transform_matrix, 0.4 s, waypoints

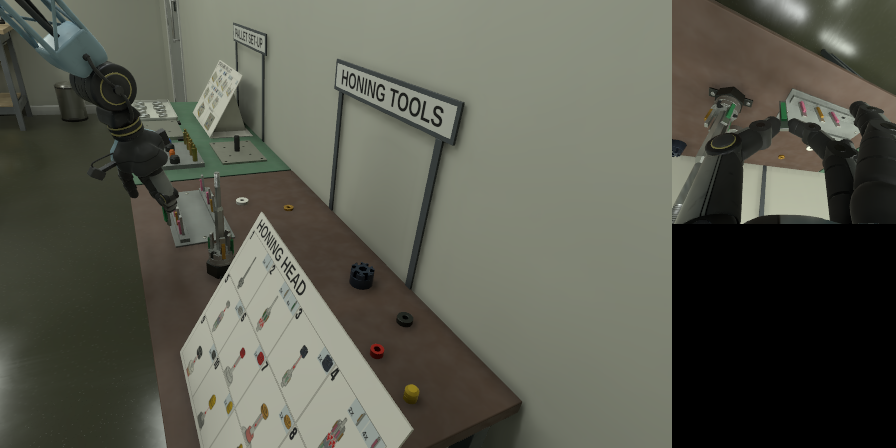R 597 -76 152, 33 -3 -94, 26 96 7, 6, tips 0 -16 176, 30 94 176, 0 14 178, -30 94 177. Camera 15 -759 580, 80 36 -48, 45 -89 9
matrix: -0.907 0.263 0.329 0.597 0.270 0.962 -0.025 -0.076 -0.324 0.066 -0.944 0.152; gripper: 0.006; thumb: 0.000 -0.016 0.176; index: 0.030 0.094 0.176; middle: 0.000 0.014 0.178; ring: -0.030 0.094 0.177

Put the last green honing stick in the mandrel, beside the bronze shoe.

matrix: -0.939 0.125 0.321 0.592 0.137 0.990 0.016 -0.166 -0.316 0.059 -0.947 0.149; gripper: 0.000; thumb: 0.000 -0.006 0.171; middle: 0.000 -0.003 0.171
